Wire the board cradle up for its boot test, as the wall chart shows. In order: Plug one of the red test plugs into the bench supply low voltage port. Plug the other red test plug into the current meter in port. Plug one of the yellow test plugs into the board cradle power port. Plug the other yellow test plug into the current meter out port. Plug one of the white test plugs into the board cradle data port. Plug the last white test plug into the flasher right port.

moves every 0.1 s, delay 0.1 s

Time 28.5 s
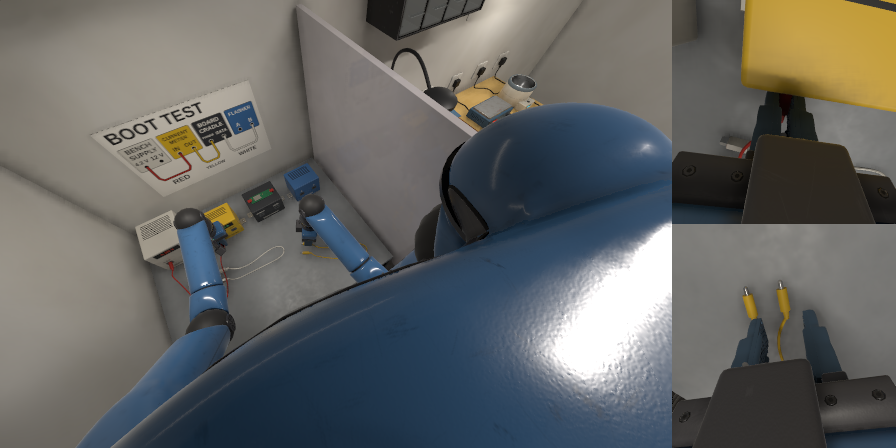C563 R474697335485599500499500600035e535652275 L391700331493599510584500555011e429640253

L496500506
L495500507
L495500508
L494499509
L493499510
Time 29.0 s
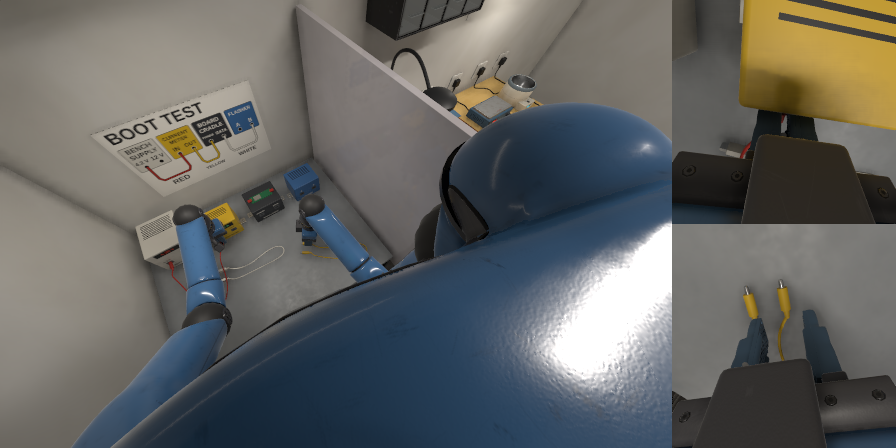C563 R473697335485599500499500600035e534652276 L389700335494599509584500555011e426638258

L493500510
hold
hold
L496500505
L498500502
L500499499
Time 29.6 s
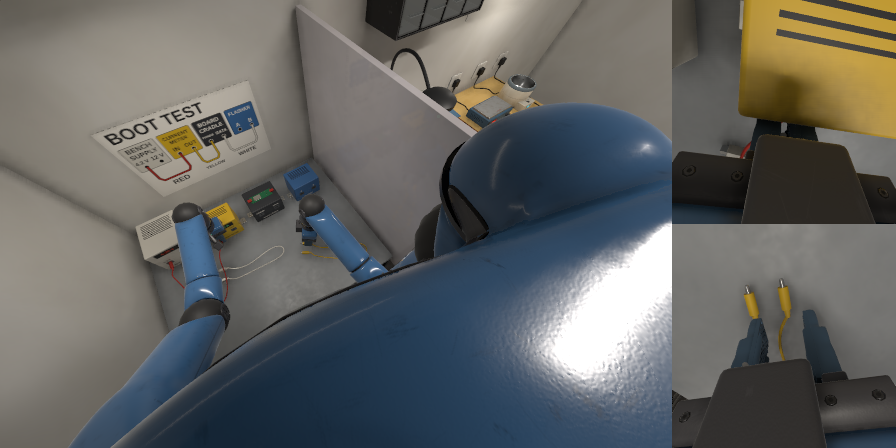C563 R473697335485599500499500600035e534652276 L389700336494599509584500555011e426637258

L501499499
L501499499
hold
hold
R499508500500500500489 L501499499500499500515
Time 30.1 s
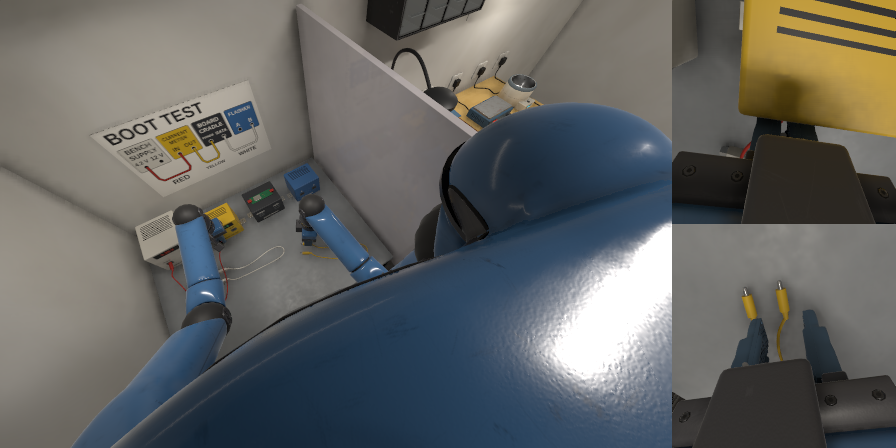C563 R474697335485599500499500600035e535652276 L389700335493599510584500555011e427638256

R497516500500500499500
R496520500500500498500 L501499499500500500500
R496521499500500498500
R497519499
R498514500500500500476 L500498499
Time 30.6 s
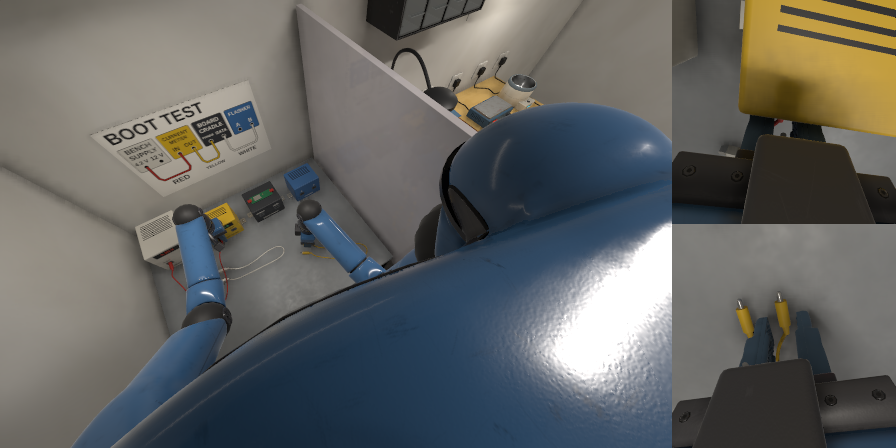C563 R472706335487599499499500600024e534652276 L389700335493599510583500555026e427638256

R499507500 L501489498
L502479498
L502475498
L501477498
L500486499
